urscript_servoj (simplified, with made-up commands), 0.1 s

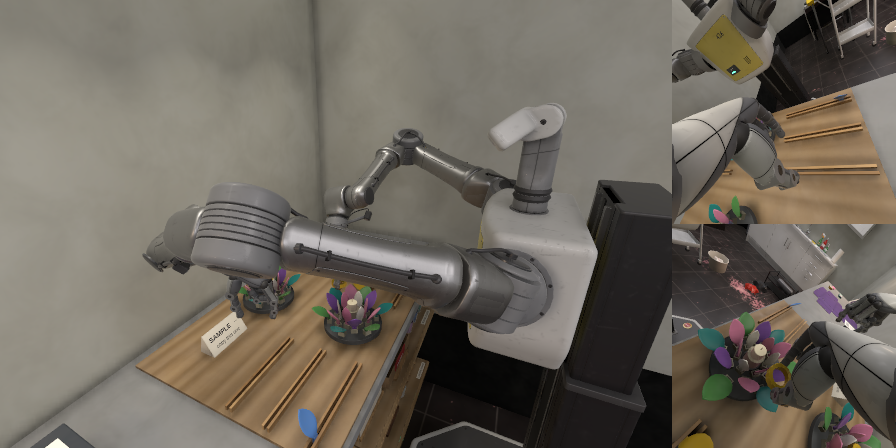R joints 99 52 -90 123 115 -38 -27, 486 8 133, 1 0 -100, -26 97 -1, 23, tips 14 23 134, 16 76 136, 7 49 68, -11 46 60. L joints 107 63 -123 79 -31 92 41, 555 279 181, 0 0 -100, 91 42 0, 38, tips 12 -13 134, 16 -88 135, 7 -47 80, -11 -44 71. Torso joints 628. Base. Camera 100 726 641, 44 -81 -38, -88 -47 -3
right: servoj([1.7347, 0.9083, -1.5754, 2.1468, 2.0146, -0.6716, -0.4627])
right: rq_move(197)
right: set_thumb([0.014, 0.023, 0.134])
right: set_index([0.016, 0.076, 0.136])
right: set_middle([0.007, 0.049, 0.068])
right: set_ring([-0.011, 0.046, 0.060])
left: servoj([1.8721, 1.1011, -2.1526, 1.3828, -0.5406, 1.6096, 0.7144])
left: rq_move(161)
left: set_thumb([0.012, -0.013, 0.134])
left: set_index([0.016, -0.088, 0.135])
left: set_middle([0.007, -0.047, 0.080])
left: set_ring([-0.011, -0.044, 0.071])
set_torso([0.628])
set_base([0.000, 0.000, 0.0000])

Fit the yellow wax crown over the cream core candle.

right: servoj([1.7085, 0.8399, -1.5060, 2.1713, 2.0643, -0.7358, -0.5722])
right: rq_move(234)
right: set_thumb([0.015, 0.033, 0.132])
right: set_index([0.017, 0.067, 0.134])
right: set_ring([-0.011, 0.046, 0.061])
set_base([0.000, 0.000, -0.0001])
